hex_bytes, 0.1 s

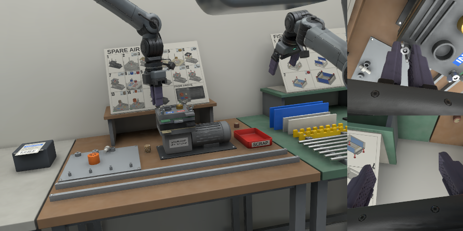R 429 133 1179, -2 79 61, -91 23 -34, 94. L -81 218 1096, 0 100 0, 52 0 -86, 15. Base. Camera 1268, -2 24 97, 100 9 0

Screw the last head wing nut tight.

8008008008008008000008028067D27FF7FF6FACA0800800800
